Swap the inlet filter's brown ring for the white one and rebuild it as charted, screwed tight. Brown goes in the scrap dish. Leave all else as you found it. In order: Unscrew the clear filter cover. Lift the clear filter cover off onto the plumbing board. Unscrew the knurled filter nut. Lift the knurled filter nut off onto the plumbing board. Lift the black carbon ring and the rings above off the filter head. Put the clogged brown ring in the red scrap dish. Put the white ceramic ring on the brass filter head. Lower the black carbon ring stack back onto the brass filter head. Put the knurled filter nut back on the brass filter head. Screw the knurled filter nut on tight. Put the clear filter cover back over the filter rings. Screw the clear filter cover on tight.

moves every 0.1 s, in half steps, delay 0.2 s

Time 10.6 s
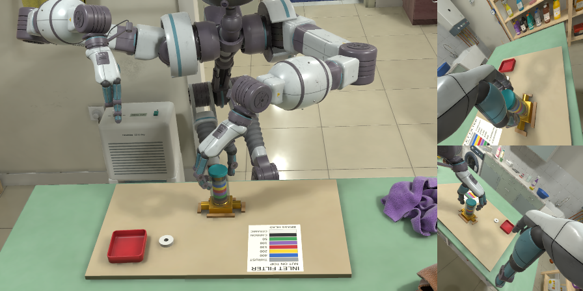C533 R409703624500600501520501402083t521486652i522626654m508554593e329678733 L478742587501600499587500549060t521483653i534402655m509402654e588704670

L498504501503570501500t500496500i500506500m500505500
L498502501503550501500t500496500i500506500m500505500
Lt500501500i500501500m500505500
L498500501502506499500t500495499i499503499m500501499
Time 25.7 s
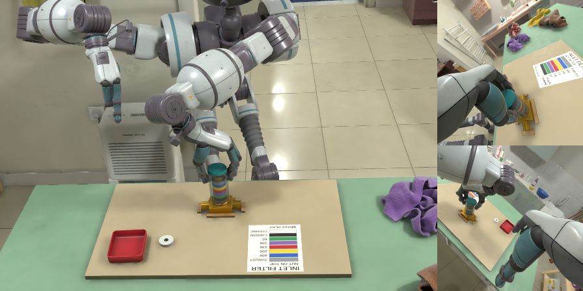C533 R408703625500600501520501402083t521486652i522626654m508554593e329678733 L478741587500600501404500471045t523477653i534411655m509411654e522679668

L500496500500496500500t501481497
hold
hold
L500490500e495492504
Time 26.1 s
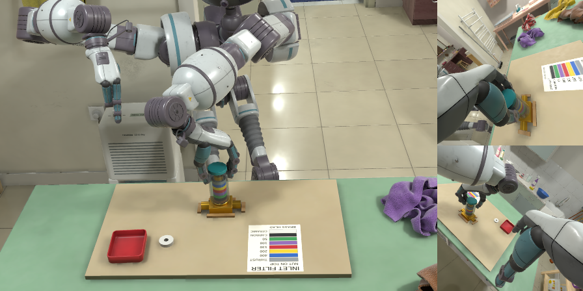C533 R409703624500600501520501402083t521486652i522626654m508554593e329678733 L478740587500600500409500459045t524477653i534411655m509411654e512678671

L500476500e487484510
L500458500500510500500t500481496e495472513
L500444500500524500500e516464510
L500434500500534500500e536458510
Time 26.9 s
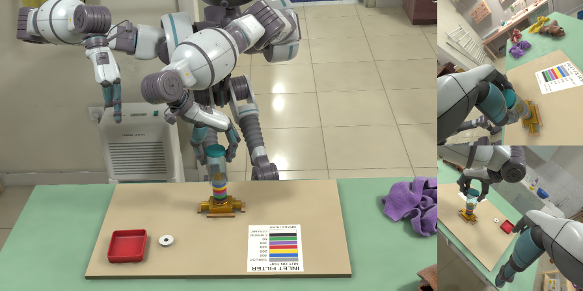C533 R409703624500600501520501402083t521486652i522626654m508554593e329678733 L478724587500600500402500482045t523477653i534411655m509411654e516669674

L551460509501538502500e613474500
L568474512501536502500e629488497
L578490514500536500500e640500501
L585498515500538500500t500481496e636492511
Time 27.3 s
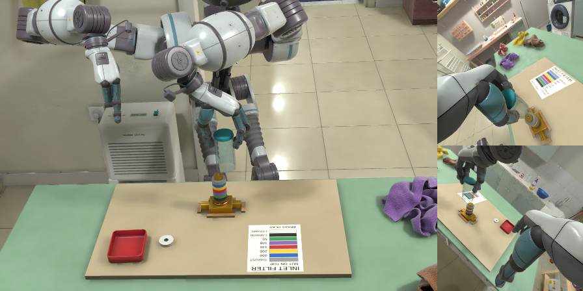C533 R409703624500600501520501402083t521486652i522626654m508554593e329678733 L486714588500600500400500510045t523477653i534411655m509411654e533661674

L583500516501538502500e627486522
L584500518501538502500e622486529
L584498518501536502500e618488535
L583504516500536500500e615496538
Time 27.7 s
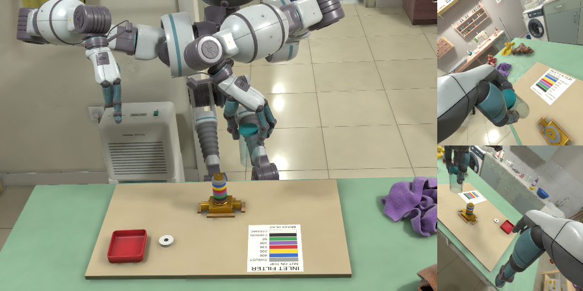C533 R409703624500600501520501402083t521486652i522626654m508554593e329678733 L503713592500600500407500536045t522477653i534411655m509411655e561660676

L582510514500538500500e611504538
L578522514503538501500e606514538
L570532513501536502500e602522538
L556550511501536502500e590532531
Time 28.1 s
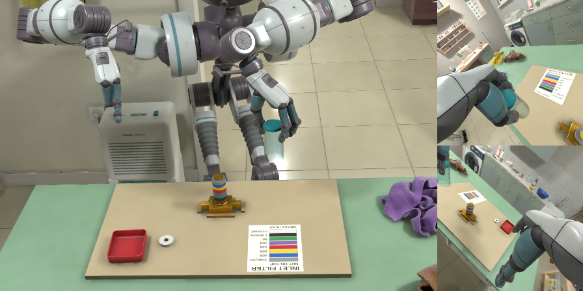C533 R409703624500600501520501402083t521486652i522626654m508554593e329678733 L520714595500600500420501560045t522477653i534411655m509411655e585659684

L541566507500538500500e577542523
L523578502500538500500e562546515
L509584500500538500500e551548509
L500578500501538502500e543548506
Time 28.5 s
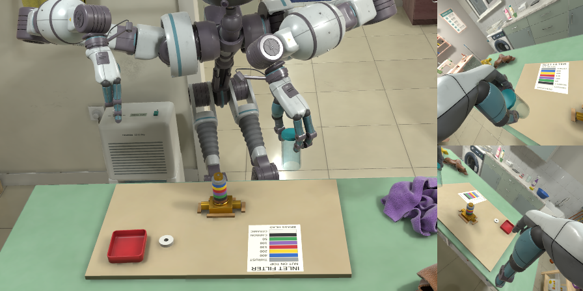C533 R409703625500600501520501402083t521486652i522626654m508554593e329678733 L530725597500600500439500580045t522477653i534411655m509411655e603665691

L499572503501538502500e538546506
L501558502501536502500e537542509
L502548499500536500500e534536511
L500536500498538501500e533532513
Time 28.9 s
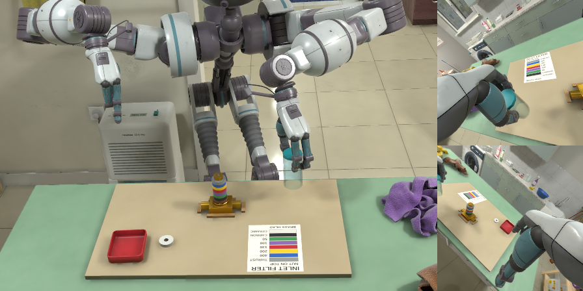C533 R409703624500600501520501402083t521486652i522626654m508554593e329678733 L531741598501600500463500593045t522477653i534411655m509411655e613674692

L500528500499538503500t500482497e532526516
L502516499501538502500t500491499i499505499m500504499
L500514500501538502500t501500500i500499500m500500501
L500508500499528503500t501500500m500499500
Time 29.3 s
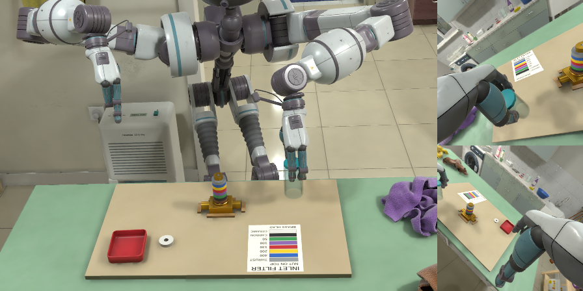C533 R409703624500600501520501402083t521486652i522626654m508554593e329678733 L531748597500600500490500599045t522477653i534411655m509411655e619681695

Lt500500499i500499500
L500504500500502500500t499500500i500499500m500499500
Lt500501500i500498500m500498500
Lt500505500i500494500m500494500
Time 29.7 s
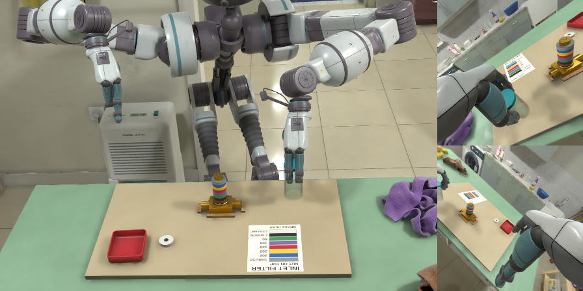C533 R409703624500600501520501402083t521486652i522626654m508554593e329678733 L531749598500600499506501600049t522479653i534409655m509410655e623685697

Lt500506500i500493500m500491499
Lt499504500m500494499
L502500499t499500500i499498500
hold
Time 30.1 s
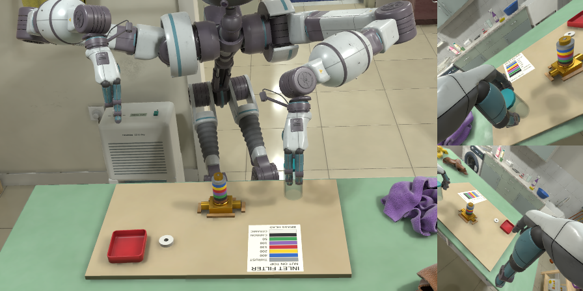C533 R409703624500600501520501402083t521486652i522626654m508554593e329678733 L531750597500600500506500600061t522484653i534403655m509402654e623685697

hold
L500498500500502500500
L500496500500516500500
L500494500501530502500
L502488499501538502500
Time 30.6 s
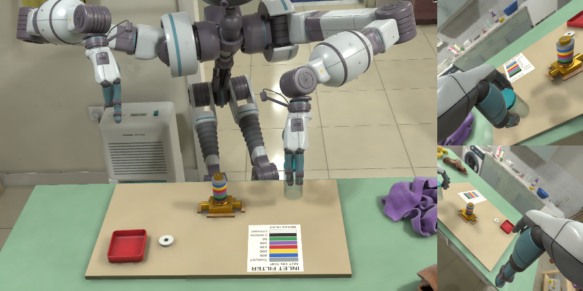C533 R409703624500600501520501402083t521486652i522626654m508554593e329678733 L531750597500600500507500600061t521483653i533402655m509401654e623685697

L502482499500540500500e515506513
L500474500500538500500
L498464501500538500500
L498450501501538502500
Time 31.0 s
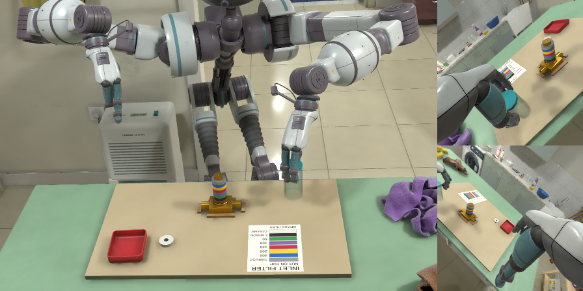C533 R409703624500600501520501402083t521486652i522626654m508554593e329678733 L531747597500600500534500594061t521483653i533402655m509401654e626687699

L496446500503540501500t500497500i500502500m500501500
L478450495503540501500t500494500i500505500m500505500
L453462489500538500500t500491500i500508500m500508500e467500467
L436476486500538500500t500490500i500510500m500510500e455504457
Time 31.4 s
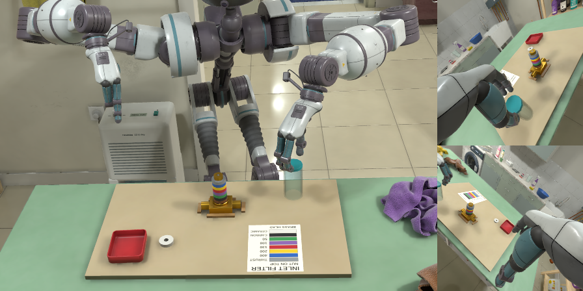C533 R409703624500600501520501402083t521486652i522626654m508554593e329678733 L531737597500600500558500581059t521482653i533403655m509402654e627688700

L427484486500538500500t500490500i500511500m500510500e447512450
L422496486500538500500t500492500i500505500m500504500e440520444
L420496485500538500500t500498500i500504500m500504500e438518448
L420502485500540500500t500498500m500503500e430520445
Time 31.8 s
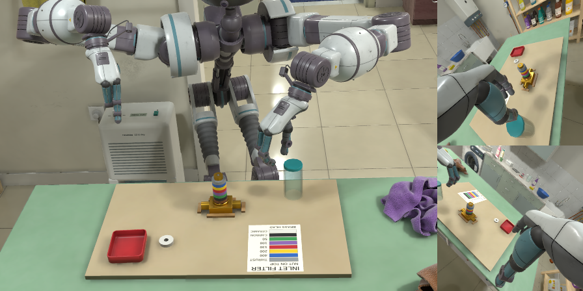C533 R409703624500600501520501402083t521486652i522626654m508554593e329678733 L517732595500600500578500562035t521470653i533415655m509414654e619690691

L419502483501540502500i500503500m500502500e427518448
L417500484501538502500t500501500i500501500e421516449
L418500486500538500500t500499500i500501500
L422502486500538500500i500499500m500501500
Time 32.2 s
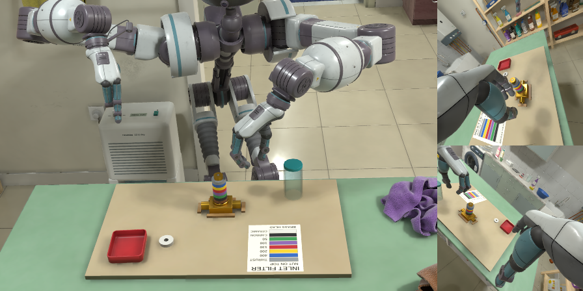C533 R409703624500600501520501402083t521486652i522626654m508554593e329678733 L500732591500600500593500538030t521467653i533418655m509417654e605694680

L427502486500538500500
L437504488500538500500
L447506490500538500500e417514470
L465514492500538500500e430512478
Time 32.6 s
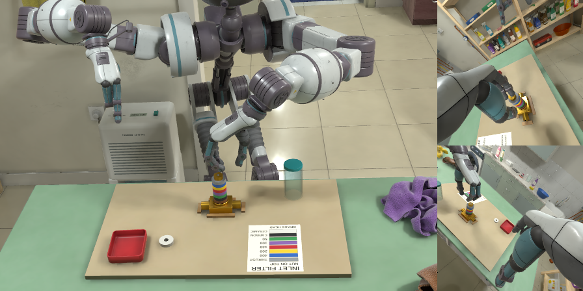C533 R409703624499600501520501402083t521486652i522626654m508554593e329678733 L485732588500600500599500511029t521467653i533417655m509417654e587698670

L479518497500536500500e440512482
L490512498500524500500
hold
hold
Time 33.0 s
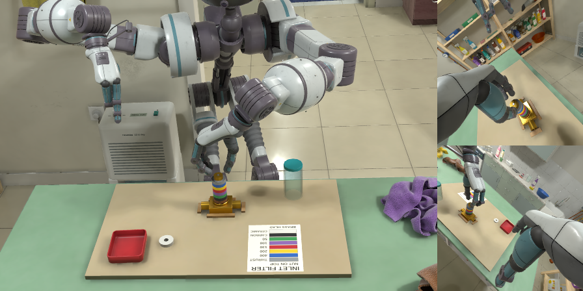C533 R409703624500600501520501402083t521486652i522626654m508554593e329678733 L478735587500600500599501485029t521467653i533417655m509417654e572701665

hold
hold
L502506499
L502510499
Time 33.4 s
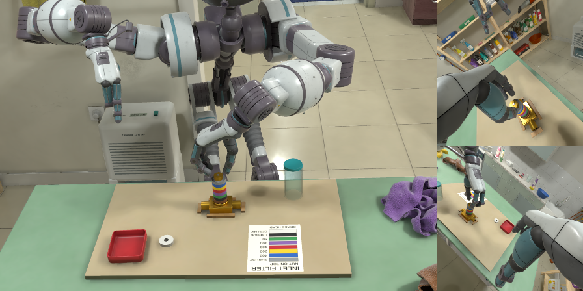C533 R409703624500600501520501402083t521486652i522626654m508554593e329678733 L478735587500600500599500483029t521467653i533417655m509417654e570702664

L501512497
L501510497
L500510500
L500510500
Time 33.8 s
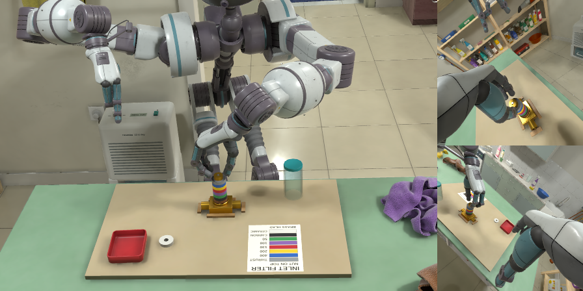C533 R409703624500600501520501402083t521486652i522626654m508554593e329678733 L478737586500600500599500483029t521467653i533417655m509417654e570703664

L500510500
L500510500
L500510500
L500510500
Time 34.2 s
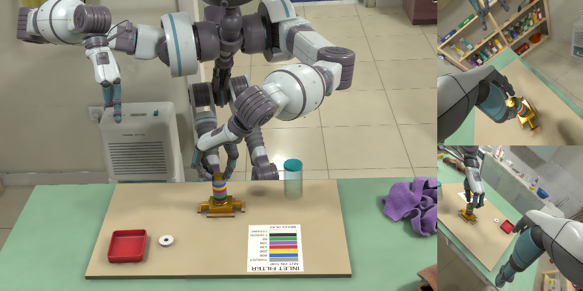C533 R409703624500600501520501402083t521486652i522626654m508554593e329678733 L478739586500600500599500483029t521467653i533417655m509417654e570704664

L500512500
L500512500
L500512500
L500498500
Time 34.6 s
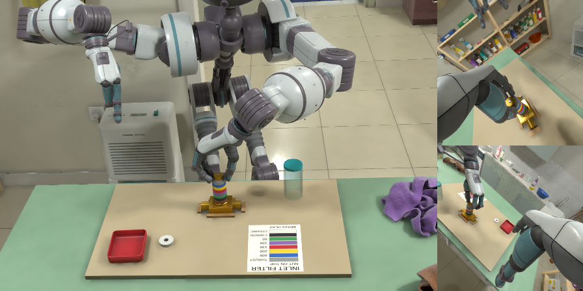C533 R409703624500600501520501402083t521486652i522626654m508554593e329678733 L478741586500600500599500483029t521467653i533417655m509417654e571705664

hold
hold
Lt501498500i500502499
hold
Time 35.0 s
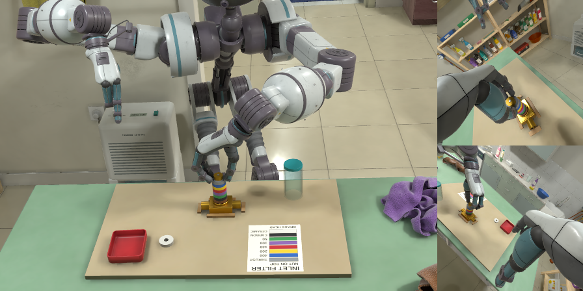C533 R409703624500600501520501402083t521486652i522626654m508554593e329678733 L478741586500600500599500483031t521468653i534416655m509417654e571705664

Lt501498500
L500496500t500499500i500499500m500502500
L500490500m500504501
L500488500
L499492503500498500500m500505500
L499498503500496500500m500506500
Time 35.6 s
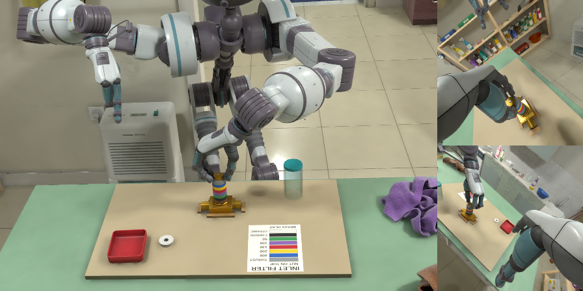C533 R409703624500600501520501402083t521486652i522626654m508554593e329678733 L478740586500600500599500483029t521467653i534417654m509419654e571705664

L500500500m500506500
Lm500506500
Lt500495499i500501500m500502498
Lt501486497i499505499m500505497
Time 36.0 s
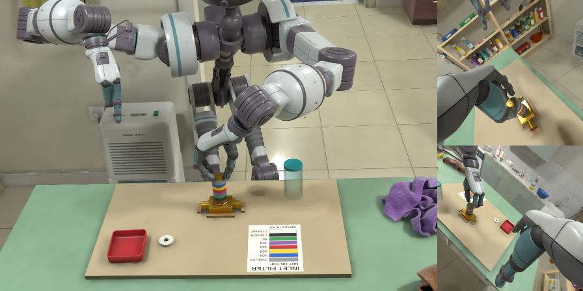C533 R409703624500600501520501402083t521486652i522626654m508554593e329678733 L478739587500600500599500485026t521467653i534416654m509425655e571705664

Lt502478494i499509498m499509495
Lt502483495
Lt501486496
Lt500488496i500503499
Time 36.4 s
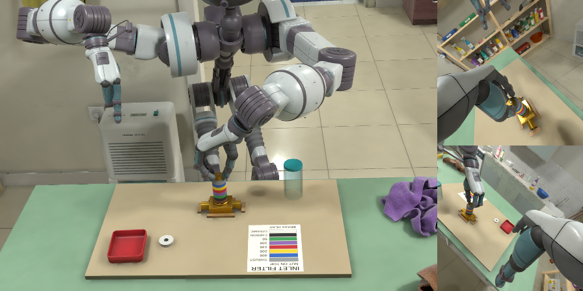C533 R409703624500600501520501402083t521486652i522626654m508554593e329678733 L478739586500600500599500485017t522461652i533421653m509426654e571705664

Lt500485496i499505499m500511496
Lt501482494i499506498m500512495
Lt501480493i499507498m499513494
L500500500500490500500t501478493m499513494
L500500500500468500500t501478493i499507498m499514494
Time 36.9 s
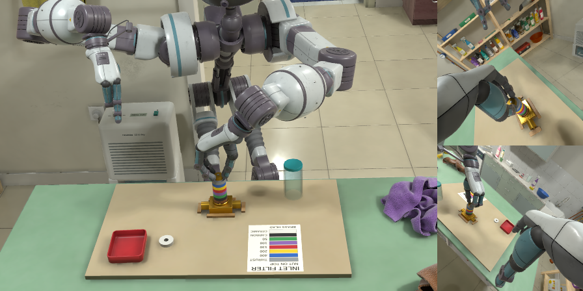C533 R409703624500600501520501402083t521486652i522626654m508554593e329678733 L478739586500600500599500485015t522461652i533423653m509427654e571705664

L501500502500446500500t500480494m499512495e564466523
L499500503498428501500t500484496i500505499m499510496
Re500500500 L499502503498420501500t500482495i499506499m500511495e566436533
L498502501498420501500t500480493i499507498m500513494
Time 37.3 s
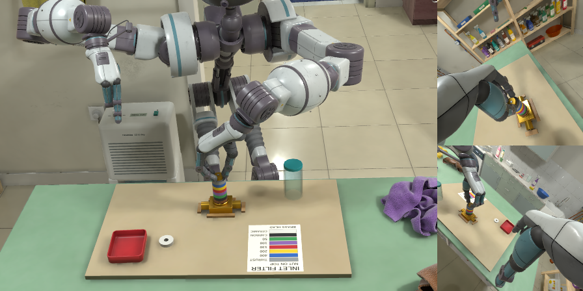C533 R409703624500600501520501402083t521486652i522626654m508554593e329678733 L478739586500600501599499512014t522460652i533423653m508428654e578702666

L498502501498422501500t501478493i499508498
L498502501498424501500e512414530
L498502501498426501500i499507498
L498502501498426501500t500478492
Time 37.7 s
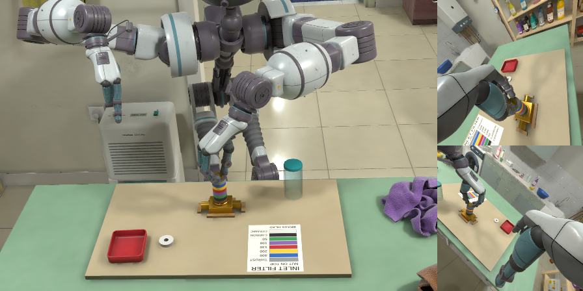C533 R409703624500600501520501402083t521486652i522626654m508554593e329678733 L478739587500600501577499563014t522460653i533424653m509428655e587688672

L497504499497426499500
L497504499499422498500e463474497
L497502499499412498500e460522477
L496506497499404498500t502483495e443534467
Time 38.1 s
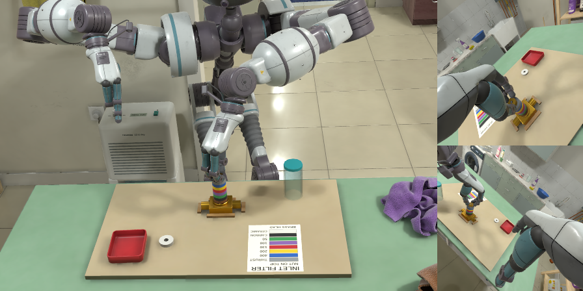C533 R409703625500600501520501402083t521486652i522626654m508554593e329678733 L478738587500600501535500594013t521459652i533424654m509428655e584671677

L496508497499396498500t504486496i499505499m499512495
L496508500498388496500
L496508500498384496500t504484495e370492477
L495508498498384496500e373532469
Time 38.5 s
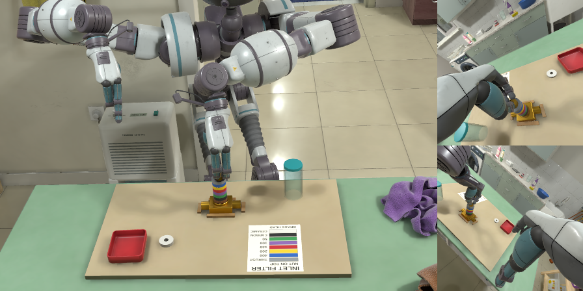C533 R409703625499600501520501402083t521486652i522626654m508554593e329678733 L479738587498600501467499594002t520452651i533429652m509430654e573674672

L494508496500384496500e377572465
L496510497503386496500i500503499e374572471
L497512499503396496500t503493497i500498500m500505496e375518497
L497514499503408496500t502508501i501490502m500493499e376478519
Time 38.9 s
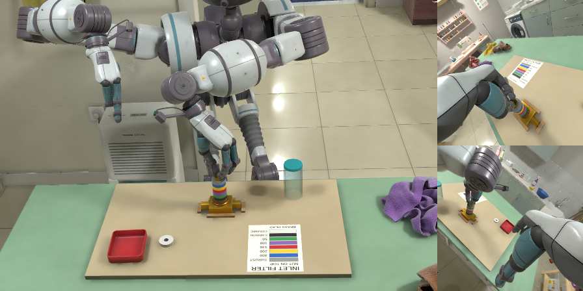C533 R409703625499600501520501402083t521486652i522626654m508554593e329678733 L478737587499600500408499540001t520451651i532429652m509430655e550679666

L499512498501420497500t501518502i501485503m500485500e375464526
L500512496501432497500t501521503i501483503m500483501e388478531
L498510496501448497500t501523504m500490501e404492525
L494508496500486500500t502523504i500497500
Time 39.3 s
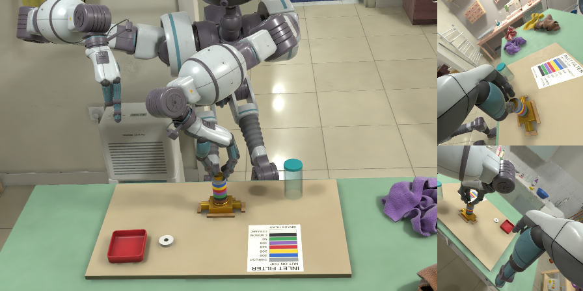C533 R409703625500600501520501402083t521486652i522626654m508554593e329678733 L478738587500600500403500478016t520455650i533418654m509419654e525678668

L492510497500528500500t503523504e514478502
L497510499502566499500t501510501i500501500e574474494
L503500501500590500500t500496500e617480485
L503496501500602500500t499492499e641506480
